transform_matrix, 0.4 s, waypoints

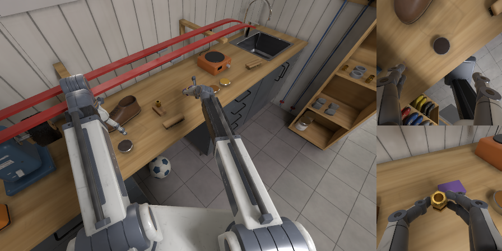R 854 42 95, 73 36 -58, 44 -90 0, 25, tips 0 -22 145, 12 19 146, -12 21 146. L 424 376 215, 0 0 -100, 0 -100 0, 126, tips 0 75 145, 12 -74 147, -12 -74 147. Camera 36 5 791, 61 3 -79, 5 -100 0
right matrix: 0.522 0.440 0.730 0.854 0.253 -0.898 0.360 0.042 0.814 -0.003 -0.580 0.095; gripper: 0.025; thumb: 0.000 -0.022 0.145; index: 0.012 0.019 0.146; middle: -0.012 0.021 0.146
left matrix: 1.000 0.000 -0.002 0.424 0.000 -1.000 -0.001 0.376 -0.002 0.001 -1.000 0.215; gripper: 0.126; thumb: 0.000 0.075 0.145; index: 0.012 -0.074 0.147; middle: -0.012 -0.074 0.147

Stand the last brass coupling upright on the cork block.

right matrix: 0.481 0.564 0.671 0.761 0.327 -0.826 0.459 0.160 0.813 -0.001 -0.582 0.096; gripper: 0.011; thumb: 0.000 -0.011 0.142; index: 0.012 0.011 0.144; middle: -0.012 0.014 0.144
left matrix: 1.000 0.000 -0.001 0.424 0.000 -1.000 0.000 0.376 -0.001 0.000 -1.000 0.215
